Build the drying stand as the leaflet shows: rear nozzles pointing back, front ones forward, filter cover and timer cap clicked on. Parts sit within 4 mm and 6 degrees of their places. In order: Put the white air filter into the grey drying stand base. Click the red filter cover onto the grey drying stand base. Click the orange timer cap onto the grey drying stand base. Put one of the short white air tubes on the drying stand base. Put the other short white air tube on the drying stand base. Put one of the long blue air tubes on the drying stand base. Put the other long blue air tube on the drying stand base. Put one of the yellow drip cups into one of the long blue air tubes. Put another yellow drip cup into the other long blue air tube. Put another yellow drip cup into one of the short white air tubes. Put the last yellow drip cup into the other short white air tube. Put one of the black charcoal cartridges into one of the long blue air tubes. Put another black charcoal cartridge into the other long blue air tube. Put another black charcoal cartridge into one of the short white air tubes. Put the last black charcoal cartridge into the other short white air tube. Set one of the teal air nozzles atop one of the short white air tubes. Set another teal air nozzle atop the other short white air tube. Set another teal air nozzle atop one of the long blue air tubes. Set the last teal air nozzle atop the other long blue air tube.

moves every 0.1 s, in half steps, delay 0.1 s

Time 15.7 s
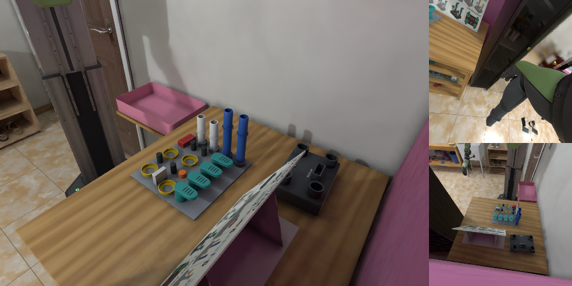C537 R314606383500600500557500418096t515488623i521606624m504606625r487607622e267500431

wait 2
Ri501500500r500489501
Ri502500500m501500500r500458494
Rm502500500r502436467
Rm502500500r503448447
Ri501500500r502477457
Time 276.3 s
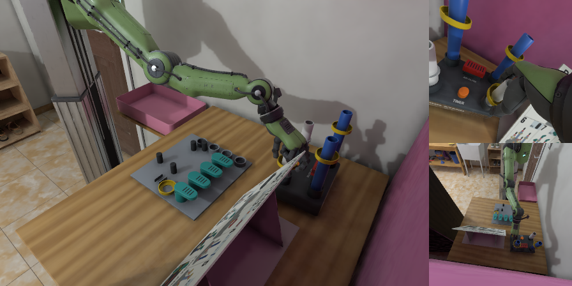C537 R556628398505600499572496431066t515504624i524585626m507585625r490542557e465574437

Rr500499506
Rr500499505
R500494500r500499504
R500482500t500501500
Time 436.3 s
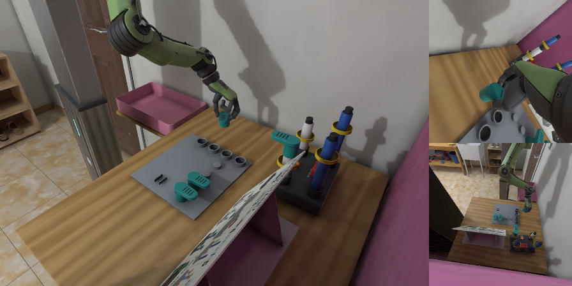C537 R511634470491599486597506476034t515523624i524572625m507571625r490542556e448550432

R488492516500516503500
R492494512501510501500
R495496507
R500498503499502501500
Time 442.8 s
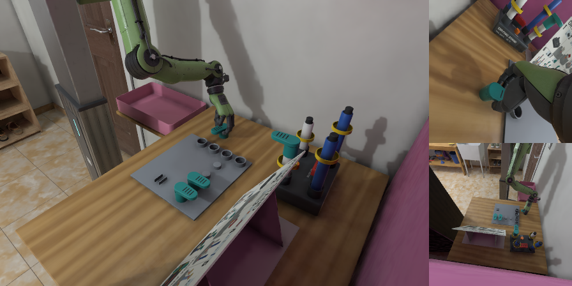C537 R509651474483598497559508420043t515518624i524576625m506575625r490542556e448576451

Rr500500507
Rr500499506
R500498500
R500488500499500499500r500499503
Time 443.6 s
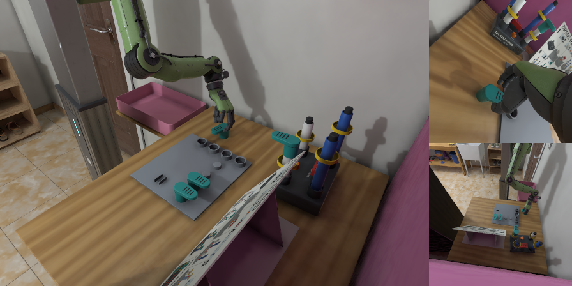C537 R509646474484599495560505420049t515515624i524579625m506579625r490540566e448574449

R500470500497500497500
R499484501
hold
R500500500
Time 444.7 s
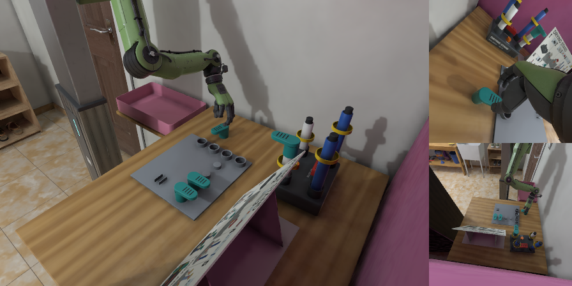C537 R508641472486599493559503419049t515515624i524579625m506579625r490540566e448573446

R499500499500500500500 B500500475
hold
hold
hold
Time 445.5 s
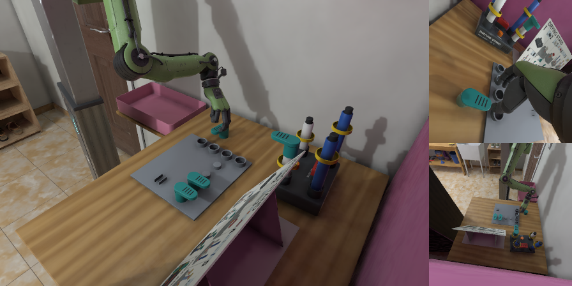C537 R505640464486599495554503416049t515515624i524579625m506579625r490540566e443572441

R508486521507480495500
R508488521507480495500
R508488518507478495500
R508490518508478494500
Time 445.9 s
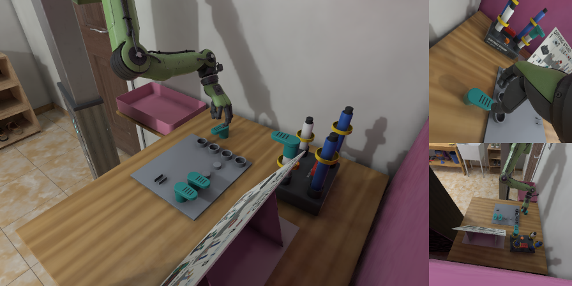C537 R507637468490599497566505425049t515515624i524579625m506579625r490540566e442570438

R508494518508478494500
R508496518507478495500
R506500517507480495500
R508502515507480495500
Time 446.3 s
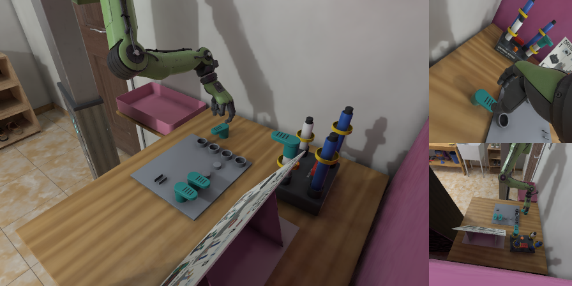C537 R509636471494600501577505437049t515515624i524579625m506579625r490540566e441568435

R506504514507482495500
R506506511507482495500
R506508511507484495500
R505508510507486495500
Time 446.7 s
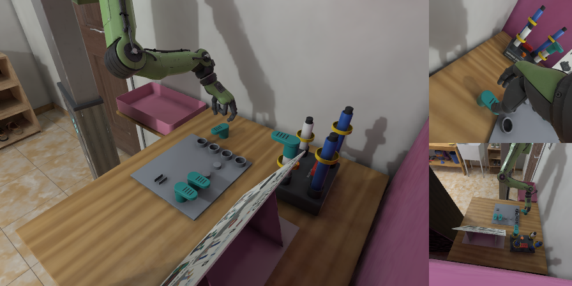C537 R510637474497600505585505448049t515515624i524579625m506579625r490540566e440566433

R503510508506488497500
R503512506506490497500
R502512504504492498500
R500510503
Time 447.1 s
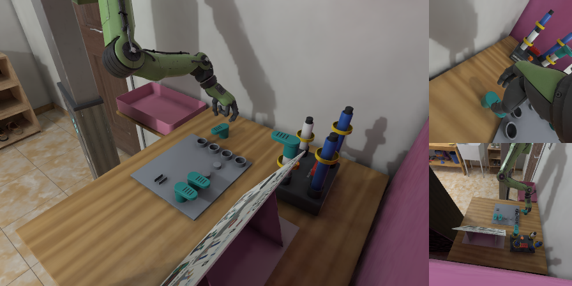C537 R511639476498600509590505456049t515515624i524579625m506579625r490540566e439566432

R500506503
R501504501
hold
hold
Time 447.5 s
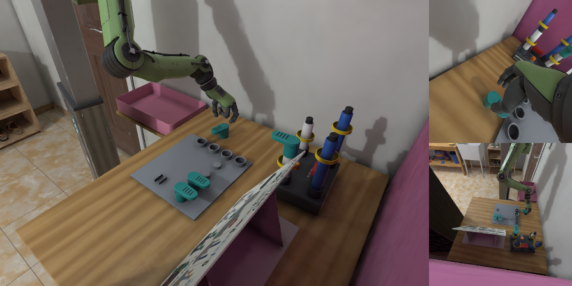C537 R511640477498600510590506458049t515515624i524579625m506579625r490540566e439566433

R499500501
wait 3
R501512499501502501500
R501526499503504503500
R501538499
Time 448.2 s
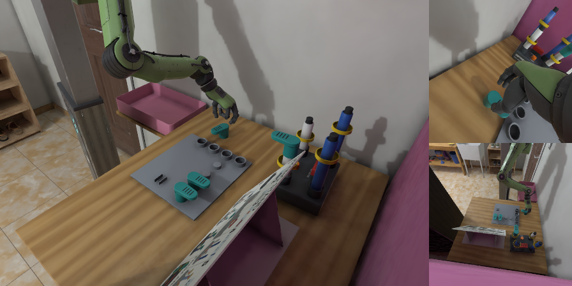C537 R512642476498599510590506457049t515515624i524579625m506579625r490540566e439567433

R501542501503500503500
R500536500
R500526500501500501500
R500514500
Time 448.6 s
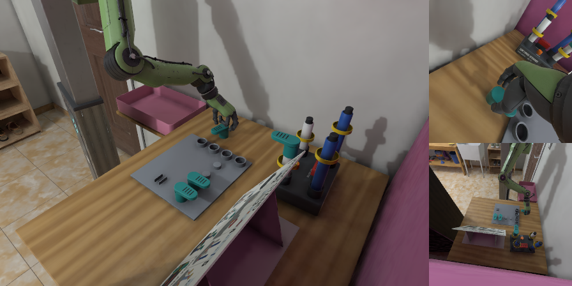C537 R512650477496599512590509457049t515515624i524579625m506579625r490540566e437571438

R500506500500500500500
R500500500
Rt500504500i500496500m500496500
Rt500505500
Ri500495500m500495500
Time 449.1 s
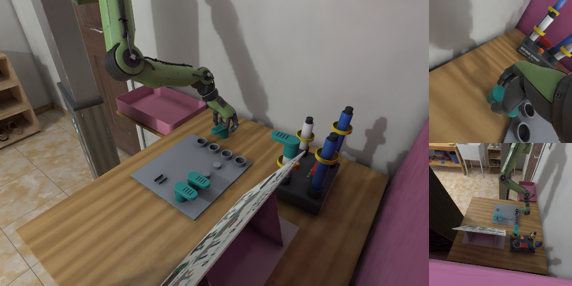C537 R512651477495599512590510457048t515515624i524578625m506579625r490540566e437572439

Rt500504500i500496500m500496500
Rt500504500i500496500m500496500
Rt500499500i500496500m500495500
Rt500503500i499500500m500499500
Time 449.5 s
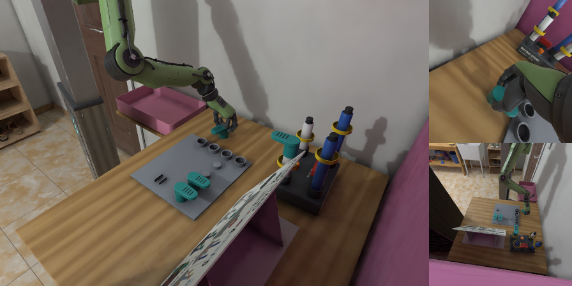C537 R512651477495599512590510457039t515519624i524573625m506574625r490540566e437572439

Rt500511498i499497500m500496499r500501498
Rt501520496i499494499m500494498r500500497
Rt501520495i499492498m500492497
R500498500t501520496i499489498m499489497r500500497
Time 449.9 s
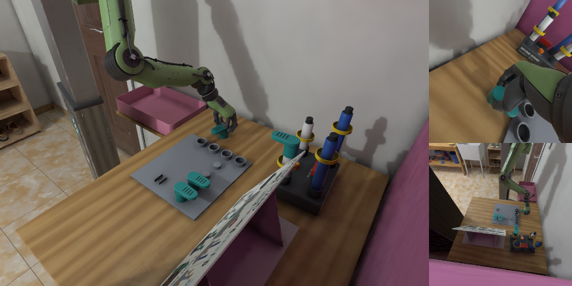C537 R512651477495599512590510457036t515521624i523572625m506573625r490541564e437572439

R500490500r500500497
R499478501499500499500r500500497
R499464501497500497500t502520495r500500497
R499456501498502496500
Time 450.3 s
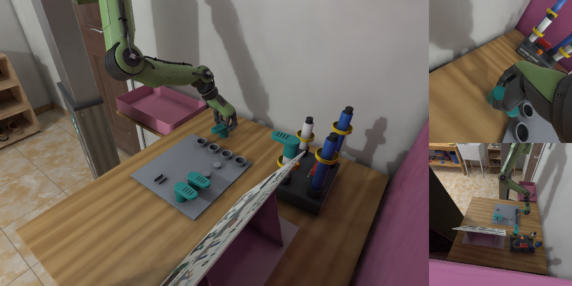C537 R512649477496599512590509457035t515522624i524571625m506572625r490540561e438571438

R500460500498502496500i499491498r500501497
R499470501
R499484501499500499500
Rt501520495r500501499
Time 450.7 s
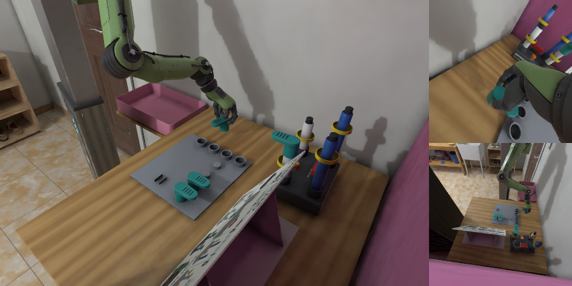C537 R512641477498599511589506456035t515522624i524571625m506572625r490541558e439567433

R500500500
hold
R500498500r499501499
R503490500499502499500
R506482500499504499500
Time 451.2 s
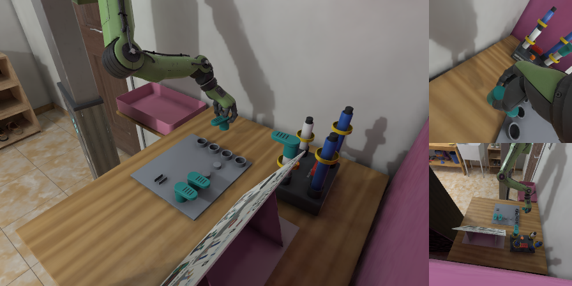C537 R512640477499599511589506456035t515522624i524571625m506572625r490542556e439567433

R517472496494508497500
R527464492491512498500
R536460490490518496500
R541460488490520496500
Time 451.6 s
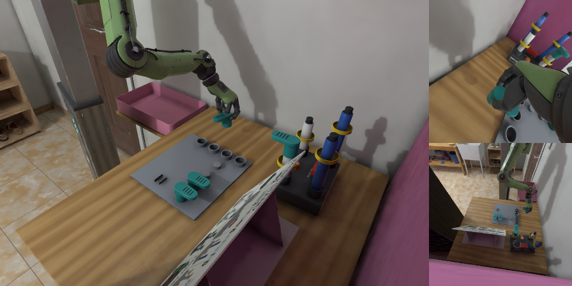C537 R515635475501600507587503451035t515522624i524571625m506572625r489543556e442566433

R543462485489522498500
R543466483489522498500
R546468480490522496500
R547468478491522498500
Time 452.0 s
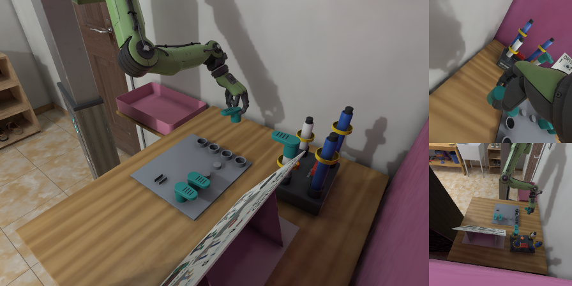C537 R523628472503600499579497438035t515522624i524571625m506572625r489543556e450567436

R549470477491524498500
R548472474491522498500
R550474470491522498500
R551474465491522498500
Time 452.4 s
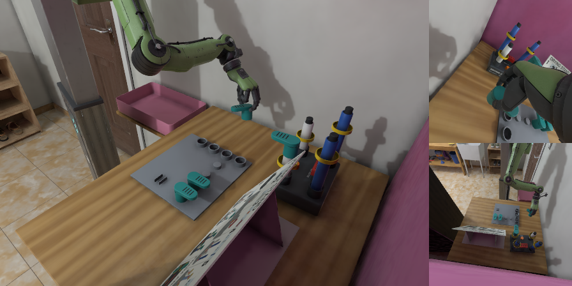C537 R533622468505600493567491427035t515522624i524571625m506572625r489543556e458567441

R551474462493524496500
R549472458493524496500
R549468455493524496500
R546466453493524499500
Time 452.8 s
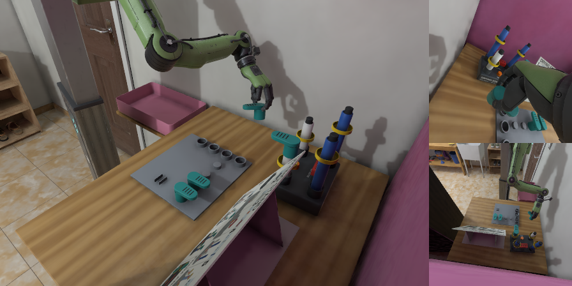C537 R544617460505599487554486417035t515522624i524571625m506572625r489543556e466565445

R540464450494526497500
R535462450494526497500
R528462455494524497500
R521468462496520499500
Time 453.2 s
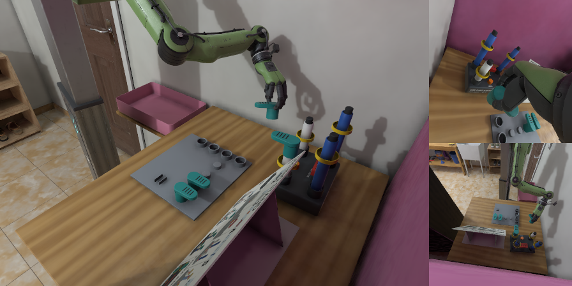C537 R553610450503598482538482409035t515522624i524571625m506572625r489543556e475561448

R514476473497514497500
R508482483499510499500
R502490491
R500496497
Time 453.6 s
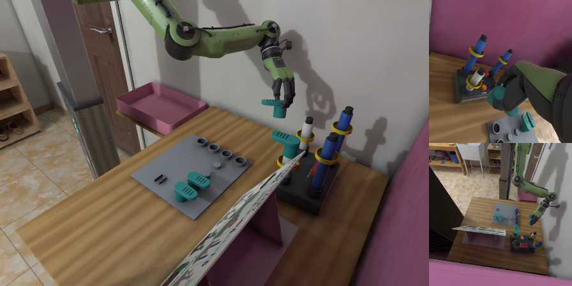C537 R556605444502598480527480406035t515522624i524571625m506572625r489543556e479558450

hold
hold
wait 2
R500508500e500508500
R500522500e500522500
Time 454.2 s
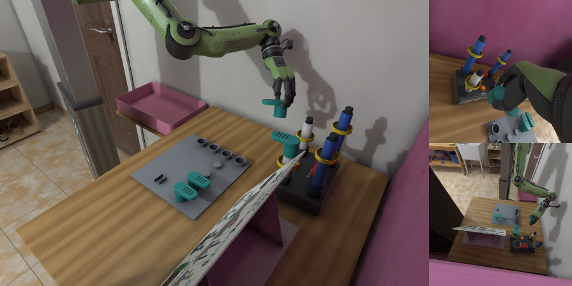C537 R556604443502598480527480406035t515522624i524571625m506572625r489543556e479558449

R499540501e499538501
R499552501e499546501
R500554500e499548501
R500550500e500548500
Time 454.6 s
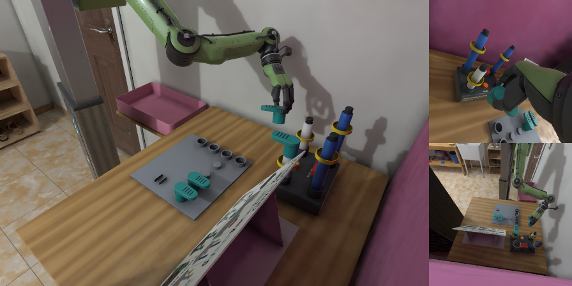C537 R556612443502598480527480406035t515522624i524571625m506572625r489543556e479565450

R500548503e500548500
R500544503e500546500
R501546501e500546500
R500544500e500546500
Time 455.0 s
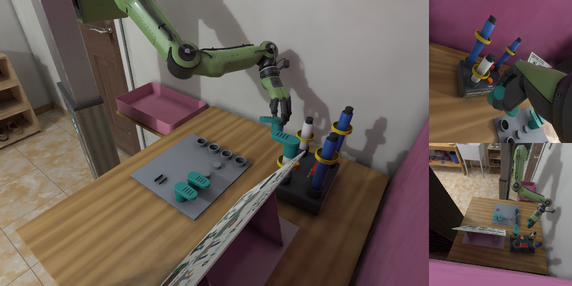C537 R556622444502598480527480406035t515522624i524571625m506572625r489543556e479575450

R500536500e501544499
R500520500e501528499
hold
hold
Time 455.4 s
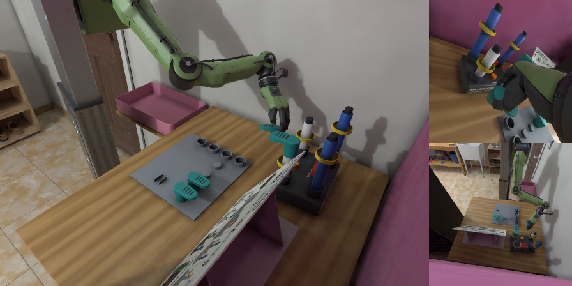C537 R556629443502598480527480406035t515522624i524571625m506572625r489543556e479583449

hold
hold
R503490497500506500500
R507476493500510500500
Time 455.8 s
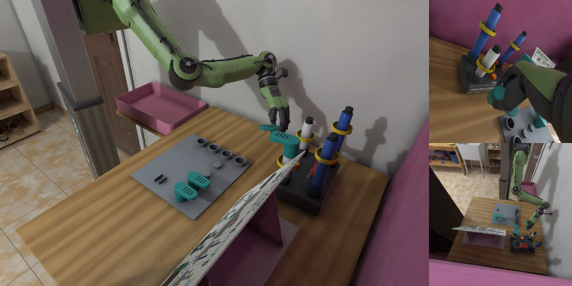C537 R556629443502598480527480406035t515522624i524571625m506572625r489543556e479583449

R514460485500516500500
R515448481500520503500
R516438477501524501500
R517436475503524500500
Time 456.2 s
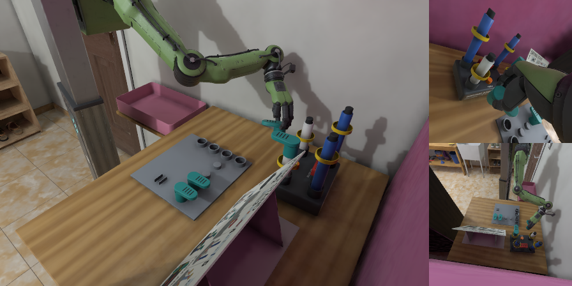C537 R558624441500598480519480404035t515522624i524571625m506572625r489543556e484580451

R516436474506524500500
R517436472506522500500
R517440472507520498500
R520442472508518497500
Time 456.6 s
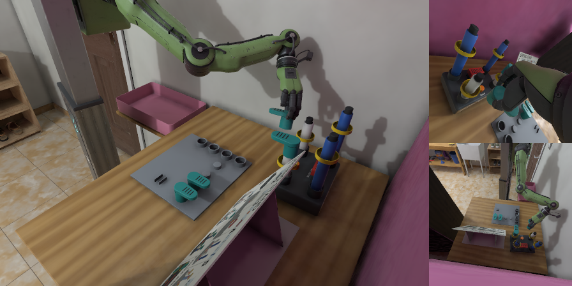C537 R562609436496599484500484401035t515522624i524571625m506572625r489543556e491572454

R520448475511516494500
R522454476512514492500t501519495i498490497m501489496
R525462479512510492500
R526468483514508491500
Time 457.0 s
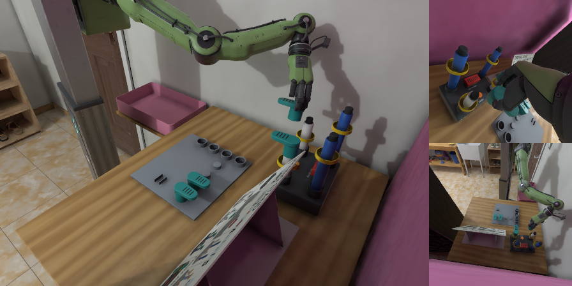C537 R567598431498600492488492401035t515522624i524571625m506572625r489543556e497564455

R528478490515506489500
R528484496515504489500
R527494503512502490500
R526502507511500491500
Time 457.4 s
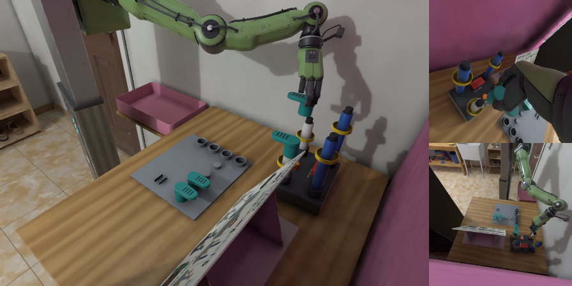C537 R573593429504600503483504402035t515521624i523571625m507572625r489543556e501556458

R520512510507500493500
R515518511504500496500
R507520507503500497500
R504514501
